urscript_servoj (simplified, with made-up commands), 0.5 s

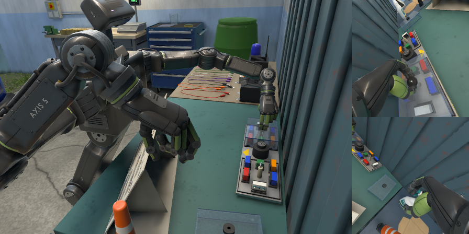R joints 110 82 -68 101 98 -93 7, 404 -418 383, 0 0 -100, 96 26 0, 35, tips 15 22 124, 24 72 125, 7 72 125, -10 40 66, -22 39 60. L joints 88 37 -105 48 137 -68 -83, 592 259 81, -1 1 -100, -15 99 1, 24, tips 15 -28 124, 24 -66 125, 6 -67 125, -10 -43 56, -22 -42 51. Torso joints 464. Base. Camera 543 -759 660, -30 83 -48, 95 31 -5
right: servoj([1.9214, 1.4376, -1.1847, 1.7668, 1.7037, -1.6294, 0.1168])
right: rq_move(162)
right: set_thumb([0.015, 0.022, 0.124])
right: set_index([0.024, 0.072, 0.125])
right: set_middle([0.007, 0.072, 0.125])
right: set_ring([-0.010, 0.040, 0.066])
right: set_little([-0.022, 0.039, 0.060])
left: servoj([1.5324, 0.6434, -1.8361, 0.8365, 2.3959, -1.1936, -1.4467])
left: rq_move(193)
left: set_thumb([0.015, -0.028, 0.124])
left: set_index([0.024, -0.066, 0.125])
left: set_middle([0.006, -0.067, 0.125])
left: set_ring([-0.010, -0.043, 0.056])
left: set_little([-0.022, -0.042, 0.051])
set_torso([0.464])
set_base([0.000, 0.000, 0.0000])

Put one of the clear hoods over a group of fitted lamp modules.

right: servoj([1.9204, 1.4372, -1.1851, 1.7659, 1.7032, -1.6285, 0.1161])
right: rq_move(160)
right: set_thumb([0.015, 0.021, 0.124])
right: set_index([0.024, 0.071, 0.125])
right: set_ring([-0.010, 0.041, 0.066])
right: set_little([-0.021, 0.039, 0.060])
left: servoj([1.5358, 0.6430, -1.8323, 0.8332, 2.3932, -1.1997, -1.4443])
left: rq_move(175)
left: set_thumb([0.015, -0.024, 0.124])
left: set_index([0.024, -0.070, 0.125])
left: set_middle([0.006, -0.071, 0.125])
left: set_ring([-0.010, -0.043, 0.055])
left: set_little([-0.021, -0.041, 0.051])
set_base([0.000, 0.000, 0.0001])
